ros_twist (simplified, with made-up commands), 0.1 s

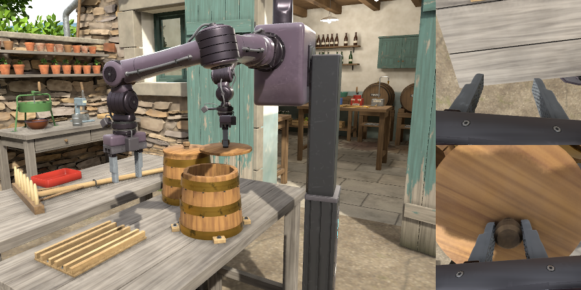R 304 -67 302, 0 -1 -100, 37 -93 1, 33. L 372 528 312, 0 0 -100, -38 -93 0, 64. Base. Camera -246 1355 594, 37 -91 -19, -93 -38 -1

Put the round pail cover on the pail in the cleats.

right_twist: {linear: {x: -0.010, y: 0.260, z: 0.004}, angular: {x: 0.00, y: 0.00, z: 0.00}}
right_gripper: {position: 0.000}
left_twist: {linear: {x: 0.000, y: 0.000, z: 0.000}, angular: {x: 0.00, y: 0.00, z: 0.00}}
left_gripper: {position: 0.064}
cmd_vel: {linear: {x: 0.000, y: 0.000}, angular: {z: 0.00}}
